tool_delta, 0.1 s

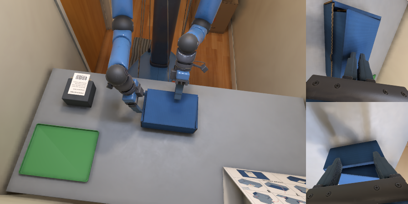R -20 808 364, 36 93 -4, 12 0 99, 75. L 142 756 375, -8 81 -58, -11 -58 -81, 9. Base. Camera 896, 4 91 41, 100 -5 0

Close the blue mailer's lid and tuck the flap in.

R504508492508503498460 L500485527501500499491 B500500500
